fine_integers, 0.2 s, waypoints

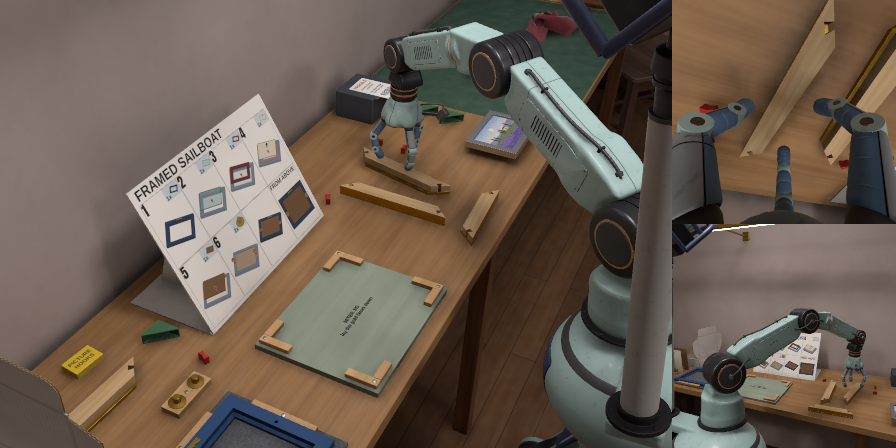R 545 -371 63, 0 0 -100, 23 97 0, 75, tips 0 -46 147, 40 23 147, -40 23 147. Base. Camera -85 1095 1021, 39 -71 -59, -88 -48 0
54547,-37105,6340,3637,31188,-64,7543,0,-4576,14671,3964,2294,14677,-3963,2256,14665,0,0,0

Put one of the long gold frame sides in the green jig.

54550,-37106,5539,3646,31176,-75,5427,0,-3376,14671,2964,1694,14677,-2963,1656,14665,-15,-9,0
